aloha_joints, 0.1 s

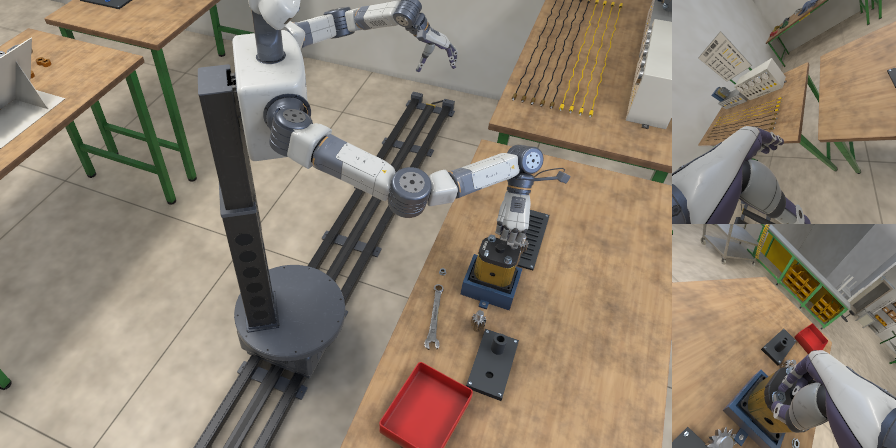R joints 75 42 -72 58 45 -113 122, 615 -480 182, 0 0 -100, -41 -91 0, 5, tips 15 33 124, 15 62 126, 7 44 74, -10 40 66, -21 39 59. L joints 69 45 -53 108 52 -93 49, 591 205 298, 0 0 -100, -100 0 0, 96, tips 15 12 123, 21 -106 124, 4 -106 125, -13 -107 122, -28 -104 102. Torso joints 816. Base. Camera 9 -1438 1372, 9 68 -73, 99 -17 -3
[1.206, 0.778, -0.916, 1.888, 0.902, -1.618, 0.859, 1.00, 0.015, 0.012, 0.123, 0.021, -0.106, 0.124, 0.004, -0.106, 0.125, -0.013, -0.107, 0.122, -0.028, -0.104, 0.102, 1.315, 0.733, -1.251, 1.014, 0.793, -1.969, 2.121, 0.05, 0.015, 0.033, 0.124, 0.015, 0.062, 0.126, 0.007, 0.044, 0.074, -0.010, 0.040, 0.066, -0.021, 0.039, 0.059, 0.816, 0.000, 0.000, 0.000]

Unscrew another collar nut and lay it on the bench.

[1.207, 0.778, -0.916, 1.889, 0.902, -1.620, 0.859, 1.00, 0.015, 0.012, 0.123, 0.021, -0.106, 0.124, 0.004, -0.106, 0.125, -0.013, -0.107, 0.122, -0.028, -0.104, 0.102, 1.305, 0.845, -1.294, 1.220, 0.783, -1.844, 1.939, 0.00, 0.016, 0.045, 0.120, 0.018, 0.045, 0.121, 0.007, 0.044, 0.071, -0.010, 0.040, 0.063, -0.021, 0.040, 0.057, 0.816, 0.000, 0.000, 0.000]
